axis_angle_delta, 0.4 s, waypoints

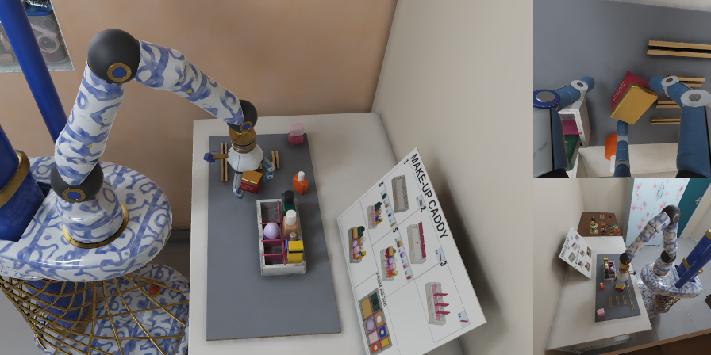R 402 207 53, 2 9 -100, 20 98 9, 81, tips 0 -49 147, 42 24 147, -42 25 147. Base. Camera 592 -624 1049, -11 65 -76, 98 18 2

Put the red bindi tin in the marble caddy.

position: 0.0 0.0 0.1; rotation: -0.61 -0.68 -0.41 0.4; gripper: 5.9; thumb: 0.0 1.1 -0.1; index: -1.2 -0.7 -0.2; middle: 1.2 -0.7 -0.2
base: 0.0 -0.1 0.0
